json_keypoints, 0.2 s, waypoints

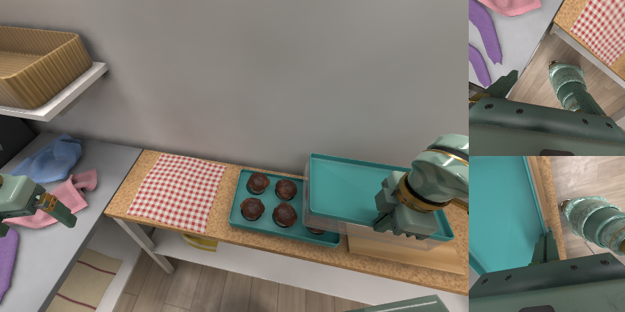R 268 -349 164, 0 -1 -100, -93 36 0, 2. L 342 330 225, 0 0 -100, 0 -100 0, 110. Base. Head -8 50. Camera 125 -12 621, 64 -9 -77, -15 -99 0
{"right": {"points": [268.5, -348.2, 283.7, 278.6, -352.9, 163.6, 257.7, -344.8, 163.7]}, "left": {"points": [341.8, 329.8, 345.4, 341.9, 265.0, 225.3, 341.8, 395.0, 225.5]}, "base": [0.0, 0.0, 0.000], "head": [-0.146, 0.872]}

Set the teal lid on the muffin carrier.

{"right": {"points": [285.0, -301.1, 284.3, 295.1, -304.6, 164.3, 276.0, -297.3, 164.2]}, "left": {"points": [341.7, 330.0, 345.3, 341.9, 265.1, 225.2, 341.7, 395.1, 225.3]}, "base": [0.2, 0.1, 0.000]}
